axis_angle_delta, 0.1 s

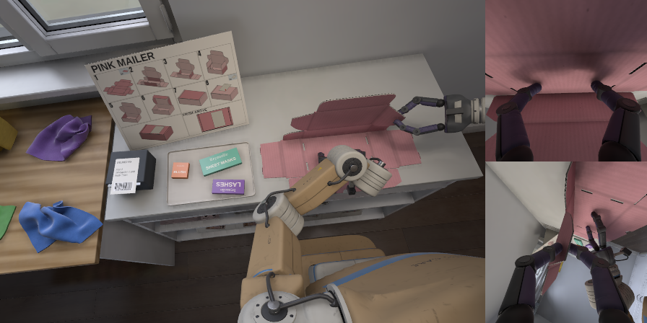R 462 -128 908, 32 79 -53, -92 11 -38, 5, tips 0 -14 146, 0 7 147. L 440 16 777, 63 0 -77, 0 100 0, 81, tips 0 49 145, 0 -48 145. Base. Camera 108 282 1559, 40 4 -91, -9 -99 -8

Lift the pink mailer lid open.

right position: 1.8 -0.1 0.4; rotation: 0.72 0.65 -0.25 8.9; gripper: 0.9; thumb: 0.0 -0.4 0.0; index: 0.0 0.6 0.0
left position: 0.0 0.2 -0.9; rotation: 0.21 0.85 0.48 0.8; gripper: 7.9; thumb: 0.0 -0.1 0.1; index: 0.0 0.1 0.1
